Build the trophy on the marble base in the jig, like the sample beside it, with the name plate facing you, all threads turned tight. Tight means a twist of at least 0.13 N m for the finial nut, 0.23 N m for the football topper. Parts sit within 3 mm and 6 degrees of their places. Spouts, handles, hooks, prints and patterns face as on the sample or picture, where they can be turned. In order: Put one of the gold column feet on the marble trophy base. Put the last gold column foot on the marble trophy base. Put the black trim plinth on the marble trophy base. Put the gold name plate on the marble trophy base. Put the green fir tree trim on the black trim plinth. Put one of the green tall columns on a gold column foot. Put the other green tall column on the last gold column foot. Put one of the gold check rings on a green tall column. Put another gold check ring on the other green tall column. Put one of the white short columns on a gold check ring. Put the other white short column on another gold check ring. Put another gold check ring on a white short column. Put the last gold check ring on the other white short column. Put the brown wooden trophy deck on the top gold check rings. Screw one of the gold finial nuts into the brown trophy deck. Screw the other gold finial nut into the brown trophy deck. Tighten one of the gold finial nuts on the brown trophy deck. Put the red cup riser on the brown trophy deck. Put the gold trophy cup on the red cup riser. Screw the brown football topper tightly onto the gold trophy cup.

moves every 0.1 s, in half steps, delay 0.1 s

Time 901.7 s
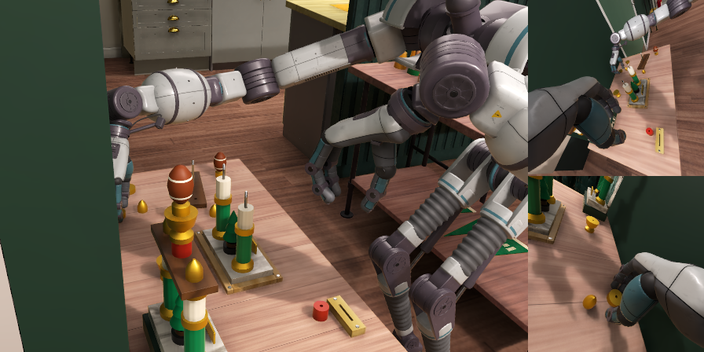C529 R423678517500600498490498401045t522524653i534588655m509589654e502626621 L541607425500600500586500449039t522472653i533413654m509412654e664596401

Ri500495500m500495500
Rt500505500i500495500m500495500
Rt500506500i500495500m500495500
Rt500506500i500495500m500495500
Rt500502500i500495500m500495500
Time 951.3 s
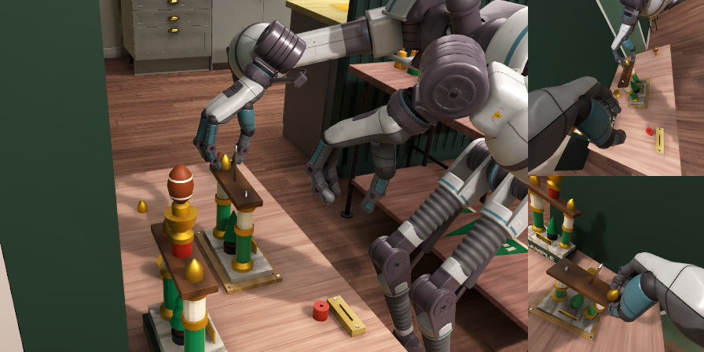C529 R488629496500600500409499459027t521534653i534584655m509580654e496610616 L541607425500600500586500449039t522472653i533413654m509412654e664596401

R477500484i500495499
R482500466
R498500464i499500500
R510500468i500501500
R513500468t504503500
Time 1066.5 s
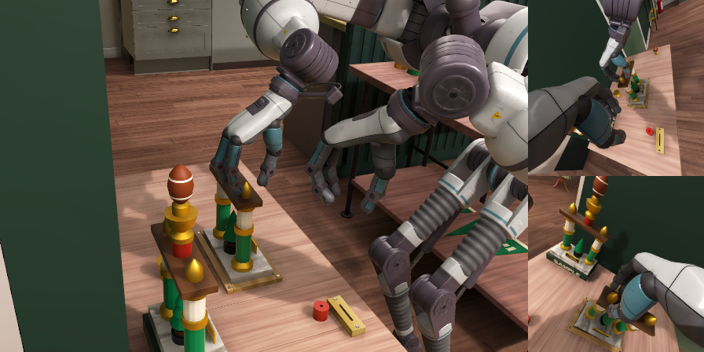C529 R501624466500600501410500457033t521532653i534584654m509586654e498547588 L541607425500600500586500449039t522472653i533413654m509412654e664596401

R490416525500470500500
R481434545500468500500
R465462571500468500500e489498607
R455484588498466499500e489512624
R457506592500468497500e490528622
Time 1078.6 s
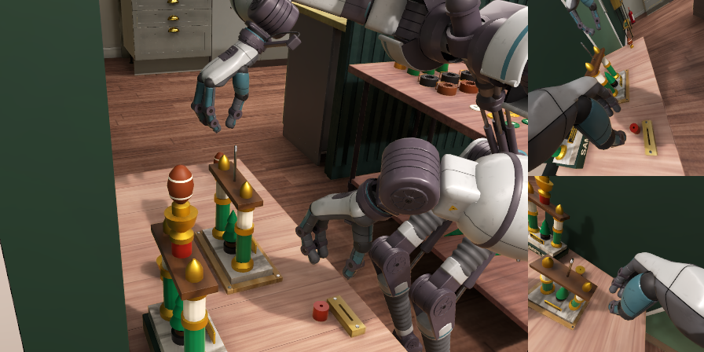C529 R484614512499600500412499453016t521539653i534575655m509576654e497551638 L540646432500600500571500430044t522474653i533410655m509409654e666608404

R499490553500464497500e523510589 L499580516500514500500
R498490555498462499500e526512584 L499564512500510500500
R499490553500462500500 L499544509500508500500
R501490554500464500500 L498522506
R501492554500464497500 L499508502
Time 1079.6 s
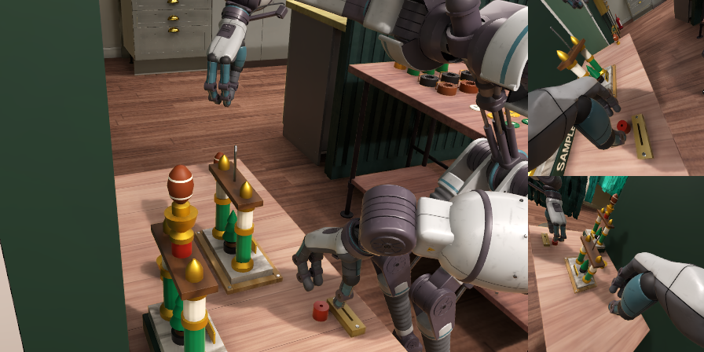C529 R484610540499600500460500408016t521539653i534575655m509576654e510559676 L539664436500600500564500423045t522474653i533410655m509409654e664616406

R498492545501470498500e520512534
R500494534500476500500e516508523
R500498524501482498500
R499498512
hold
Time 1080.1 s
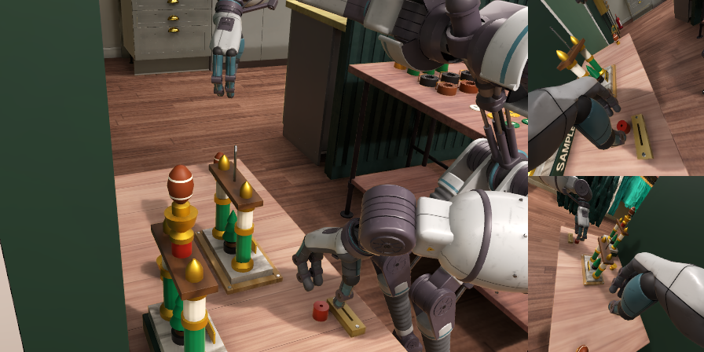C529 R484608549500600500481500402016t521539653i534575655m509576654e515561685 L539664436500600500564500423045t522474653i533410655m509409654e664615406

R500502500500500500500
R500500500
hold
hold
hold
L500516500
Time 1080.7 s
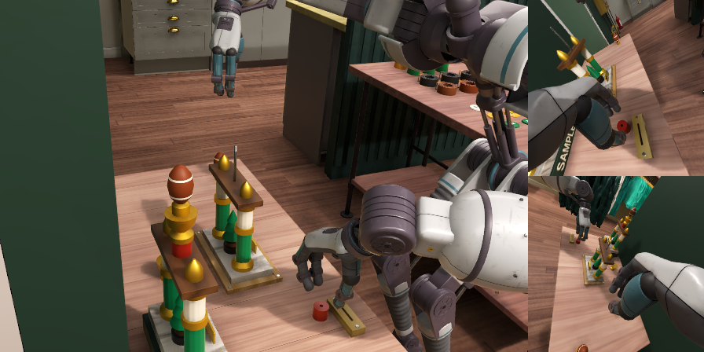C529 R484608549500600500481500402016t521539653i534575655m509576654e515562685 L539664436500600500564500423045t522474653i533410655m509409654e664615406

L500532500
L500542500
L500540500
L500534500
L500524500
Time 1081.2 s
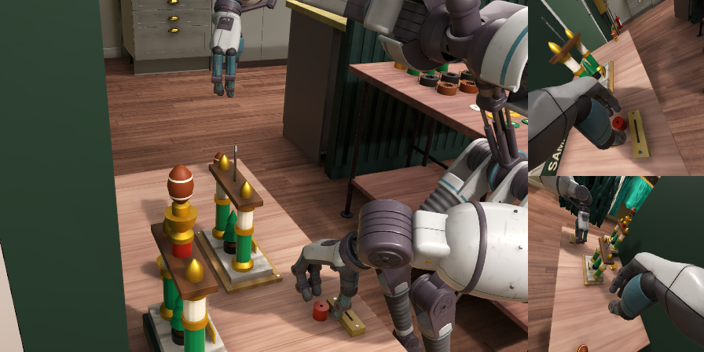C529 R484608549500600500481500402016t521539653i534575655m509576654e515562685 L539671436500600500564500423045t522474653i533410655m509409654e664618407

L500512500
hold
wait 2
Lt500496500i500503500m500503500
Lt500494500i500505500m500505500
hold
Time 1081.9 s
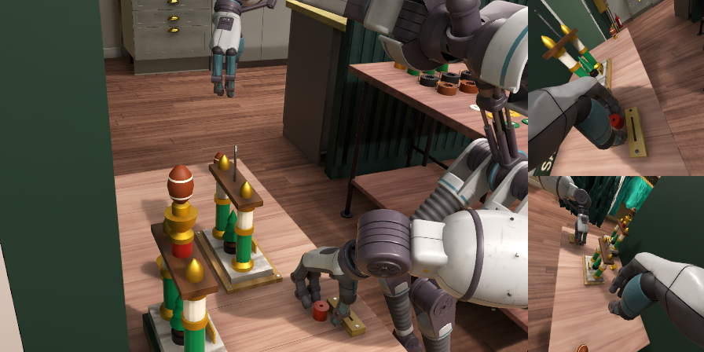C529 R484608549500600500481500402016t521539653i534575655m509576654e515562685 L539674436500600500564500423043t522474653i533410655m509410654e664619407

Lt500495500i500505500m500505500
Lt500496500i500505500m500505500
Lt500496500i500505500m500505500
Lt499496500i500505500m500505500
Lt499496500i500505500m500505500
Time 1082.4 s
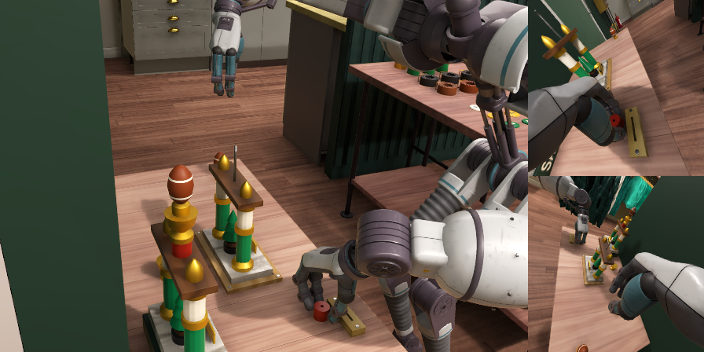C529 R484608549500600500481500402016t521539653i534575655m509576654e515562685 L539674436500600500564500423027t522466653i533418655m509418654e664619407

Lt500499500i500505500m500501500
Lt500501500i500505500m500499500
Lt500496499i500501500m500502499
Lt501490498i500502499m500505499
Lt501489498
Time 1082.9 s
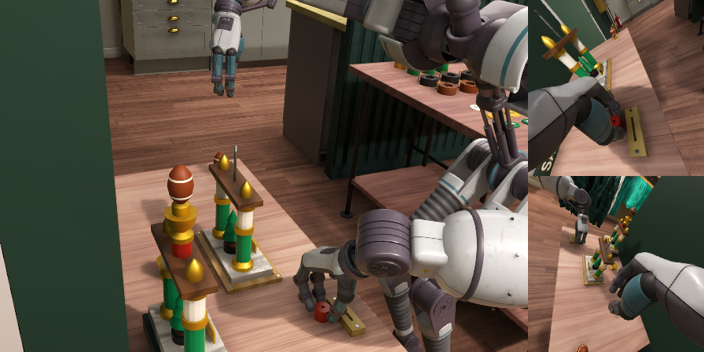C529 R484608549500600500481500402016t521539653i534575655m509576654e515562685 L539674436500600500564500423023t521466654i534424655m509420655e664619407

Lt501489497i499504498m499505498
L500488500500498500500t501489497
L500468500500494500500m499506498
L500440500500486500500i499505499m500506498
L499418502500480500500e515462489
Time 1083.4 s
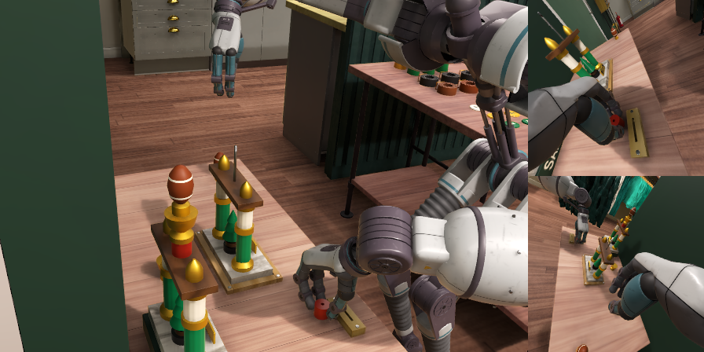C529 R484608549500600500481500402016t521539653i534575655m509576654e515562685 L539671436500600500565500424020t522463653i534423654m509421654e664618407

L500402500500474500500e516452487
L500394500500470500500t501489497e516452487
L496392502500470500500t501488497i499506498m500507498e511458488
L490396508502470501500t501487496m500507497
L480404515502470501500t501486496m500508497
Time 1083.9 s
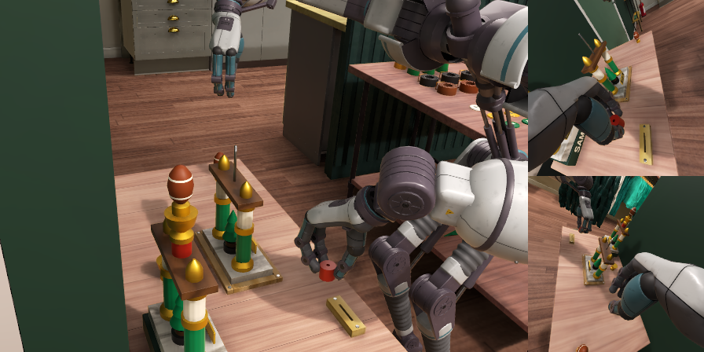C529 R484608549500600500481500402016t521539653i534575655m509576654e515562685 L539647436500600500581500441020t522463653i533423655m509420655e668607404

L468416524500470500500i499506498
L456426535500470500500
L442436545500470500500
L432446552500470500500
L424452559500470500500
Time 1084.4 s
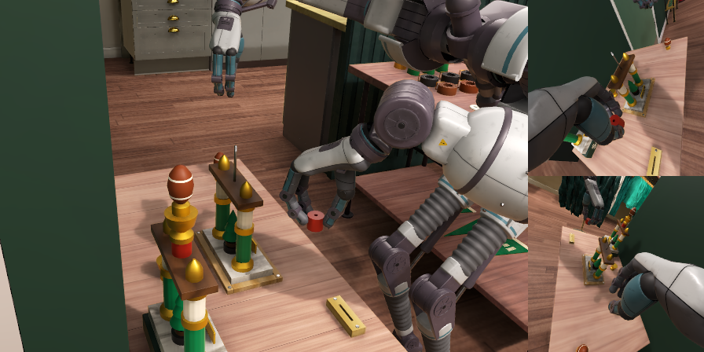C529 R484608549500600500481500402016t521539653i534575655m509576654e515562685 L530626443500600500594500465020t522463653i533424654m509421654e657606403

L422452563500470500500
L421454564498470499500e380500518
L420454561497470500500
L420454561499470502500
L423456561499470502500
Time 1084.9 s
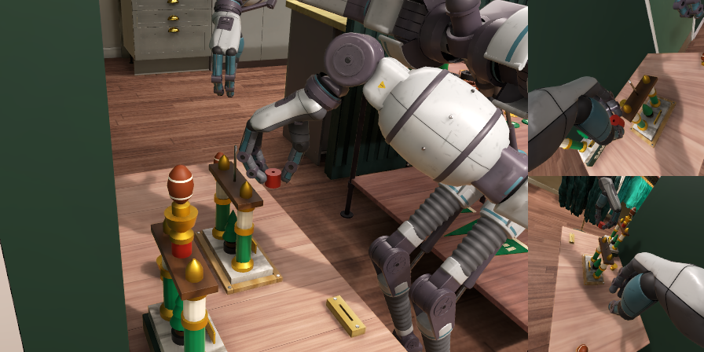C529 R484608549500600500481500402016t521539653i534575655m509576654e515561685 L510613458500600500600500491020t522463653i533423654m509421654e627608407

L428458557499472502500
L440466548497478500500
L455474537498484499500
L472484522500490500500
hold
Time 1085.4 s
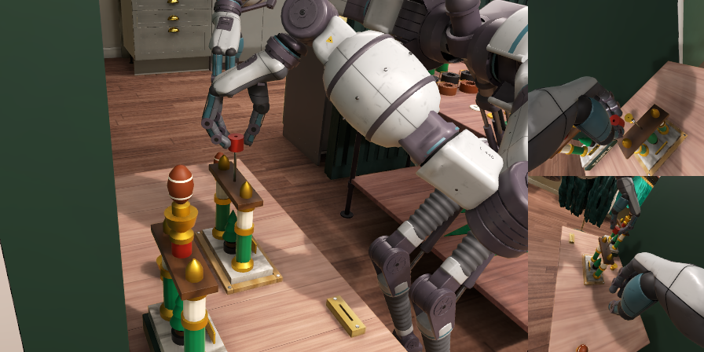C529 R484608549500600500481500402016t521539653i534575655m509576654e515561685 L493604472501600500599499514020t522463653i533423654m509421654e601604416

L498500499499498502500
hold
hold
hold
L506506516499500502500
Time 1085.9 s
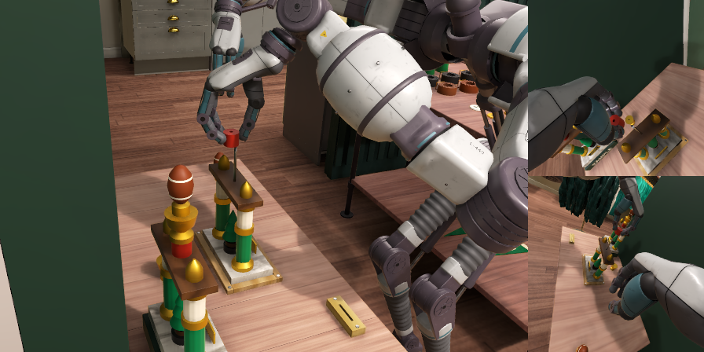C529 R484608549500600500481500402016t521539653i534575655m509576654e515561685 L492603472500600500599500516020t522463653i533423654m509421654e599604417

L513510531e500502500
L513514534499500502500
L510514524499500502500
L505518513
L502518504
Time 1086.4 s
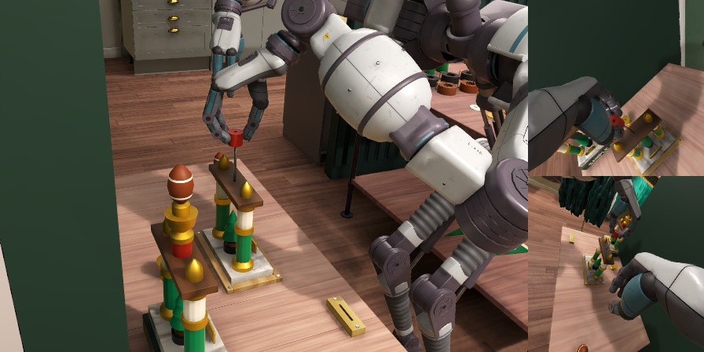C529 R484608549500600500481500402016t521539653i534575655m509576654e515562685 L494605478498600499599502516020t522463653i533423654m509421654e599605417

hold
L498504499t500487496
hold
L500500500
L500502500
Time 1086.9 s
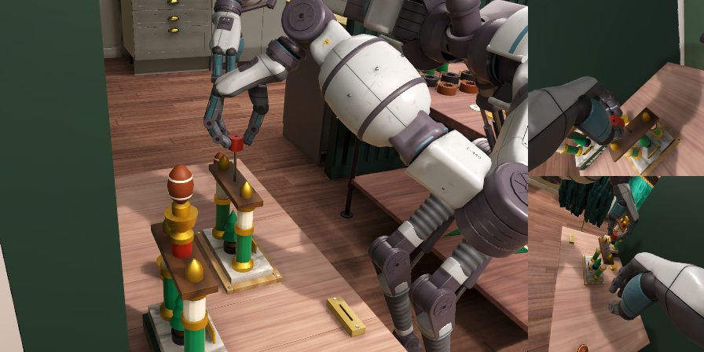C529 R484608549500600500481500402016t521539653i534575655m509576654e515561685 L494608479498600499599502516020t521463653i533424654m509421654e599606417

L500520500
L500540500
L503558500
L503564500
L503560500
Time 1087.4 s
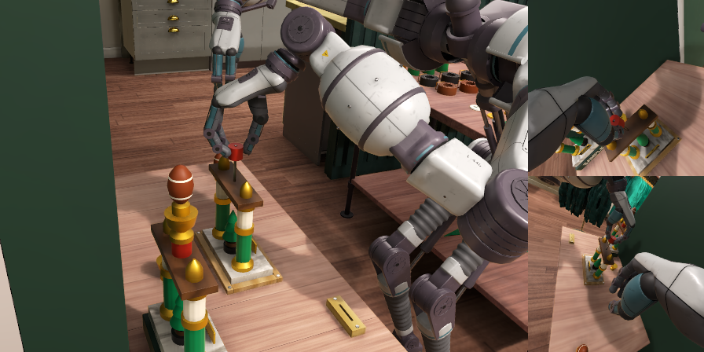C529 R484608549500600500481500402016t521539653i534575655m509576654e515562685 L494614479498600499599502516020t521463653i533424654m509421654e601610417

L501550498
L500536500
L502526501
hold
L501506498
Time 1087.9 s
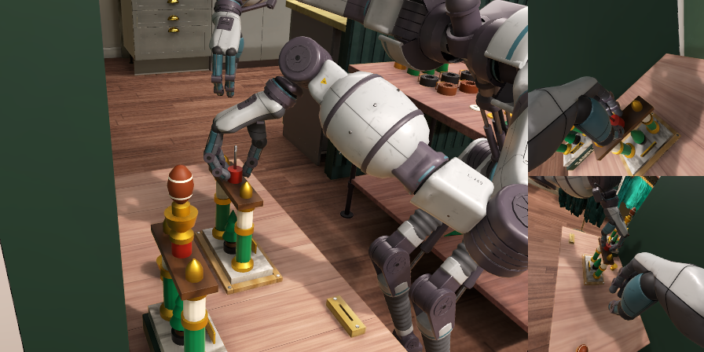C529 R484608549500600500481500402016t521539653i534575655m509576654e515562685 L494626479498600499599502516020t521463653i533423654m509421654e605616418

Le503494495
hold
R500500500
Rt500498500i500503500m500503500 L501502498t500490498i499504499m499506498
Rt500495500i500506500m500506500 Lt500497499i500501499m500502499
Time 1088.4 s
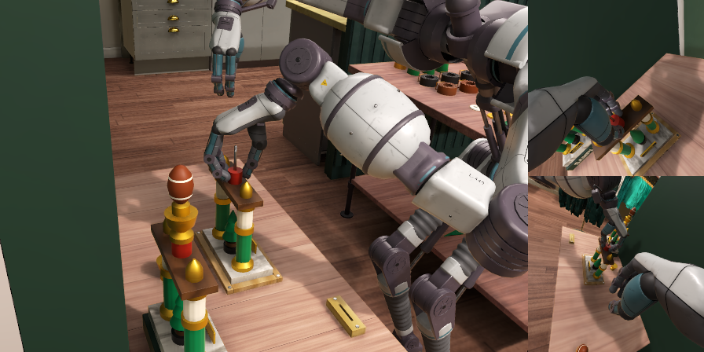C529 R484608549500600500481500402016t521539653i534576655m509576654e515562685 L494626479498600499599502516020t521463653i533423654m509421654e605615417

R500502497t500491500i500509500m500509500 L501500498t500501500i500499500m500499500
R495506479500498500500t501489500i500511500m500510500
R490512459500496500500t501489500i500511500m500511500 Lt500501500i500499500
R484520432500494500500t500489500i500511500m500511500 L500500500t500501500m500499500
R479526415500492500500t500489500i500511500m500511500e453496421 L500496500t500503500i500498500m500497500
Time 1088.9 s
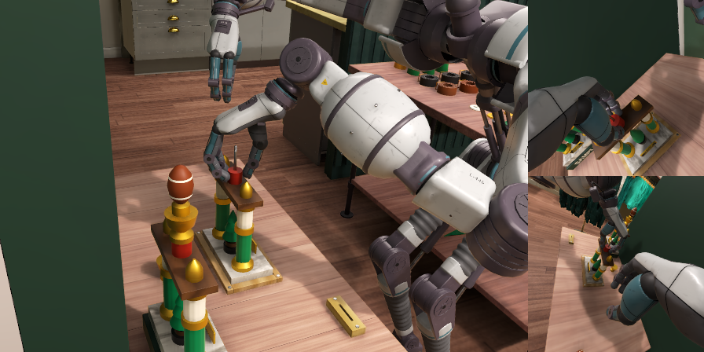C529 R483610544500600500483500401043t522526653i534590655m509590654e513562682 L494626479498600499599502516024t521464653i534421654m509419655e605615417

R477530403500492500500t500491500i500508500m500508500e451494410 L500478500500504500500t500507500i500492500m500493500
R475530400500492500500e453500406 L498456499500506500500t500506500i499491500
R478534399500490500500e455510400 L501432498502512501500i500494500m500497500
R475532400499490502500e460510401 L502418497502518501500
R473530398499492502500e465508400 L510418485500522500500i500501500
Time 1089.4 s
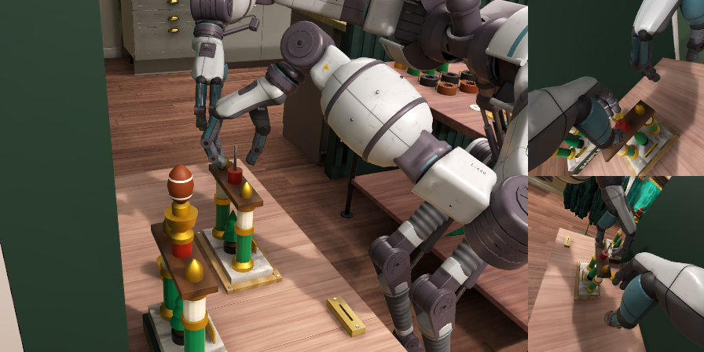C529 R477617519501600501491501400063t521516653i534599655m509600654e501562659 L494616479498600499599502510038t521471653i534412654m509412655e604611417

R476532398499492502500e471514399 L524434473501522498500
R476532395499490502500e475518397 L542458451501522498500
R476528395498490503500 L554478433501522498500
R476538398499492502500 L567504422501524498500
R475530397499492502500 L567502418503524500500
